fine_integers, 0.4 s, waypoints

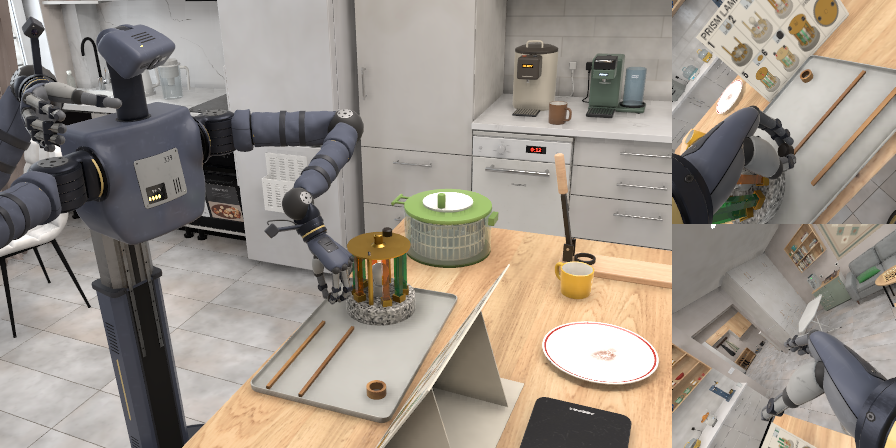R 517 -380 647, 95 29 -13, 30 -95 5, 96, tips 15 -12 123, 21 106 124, 4 106 125, -13 107 122, -28 104 102. L 512 125 104, 0 -1 -100, -100 7 0, 15, tips 15 -29 124, 23 -56 125, 6 -62 125, -10 -41 58, -21 -41 53. Camera 1409 -892 866, -60 70 -40, 77 63 -6
51682,-38035,64726,-22133,-3874,-19507,9600,1494,-1203,12307,2112,10565,12424,395,10633,12532,-1255,10668,12163,-2816,10436,10223,51200,12520,10424,21387,-22950,134,1549,1512,-2873,12418,2344,-5614,12512,608,-6230,12527,-959,-4059,5787,-2145,-4051,5285

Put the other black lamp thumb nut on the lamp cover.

51710,-38077,64685,-22130,-3874,-19504,9600,1492,-1200,12307,2112,10562,12425,393,10631,12533,-1256,10666,12164,-2816,10434,10224,51434,13076,16961,27293,-15607,17,33,1587,-3779,12195,2271,-5206,12325,592,-5679,12333,-1012,-4146,5659,-2132,-4126,5144
